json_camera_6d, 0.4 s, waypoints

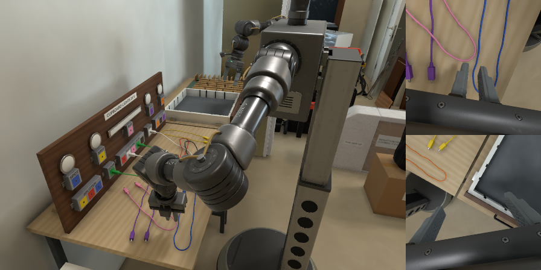R 153 -308 1518, -23 90 38, -45 -44 78, 101. L -103 275 898, 5 72 69, 99 8 -15, 17. Base. Camera 1572, 0 -87 -49
{"right": {"position": [0.153, -0.308, 1.518], "rotation": [-0.861, -0.006, -0.508, -0.454, -0.438, 0.776], "gripper": 0.101}, "left": {"position": [-0.103, 0.275, 0.898], "rotation": [0.161, -0.692, 0.704, 0.986, 0.077, -0.149], "gripper": 0.017}, "base": [0.000, 0.000, 0.000]}

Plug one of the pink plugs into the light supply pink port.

{"right": {"position": [0.153, -0.308, 1.519], "rotation": [-0.861, -0.006, -0.508, -0.454, -0.438, 0.776], "gripper": 0.101}, "left": {"position": [-0.105, 0.279, 0.901], "rotation": [0.228, -0.684, 0.693, 0.972, 0.117, -0.205], "gripper": 0.017}, "base": [0.000, 0.000, 0.000]}
